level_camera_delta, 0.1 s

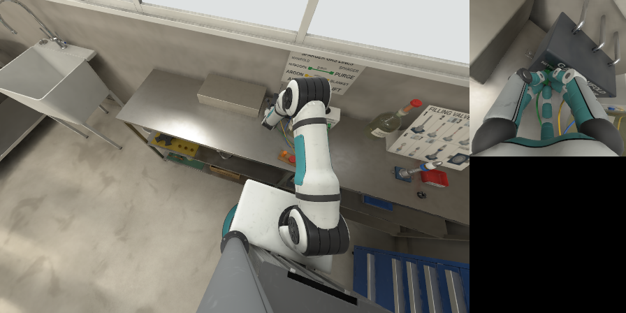R 264 839 697, 30 58 76, 82 25 -51, 15, tips 0 -15 147, 14 -4 147, 9 11 147, -12 13 147, -18 -3 147. Base. Camera 908, 0 92 40, 100 0 0

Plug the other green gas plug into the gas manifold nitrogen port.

R503495510502500500485t500500500i500500500m500500500r500489497l513506494 B500500500
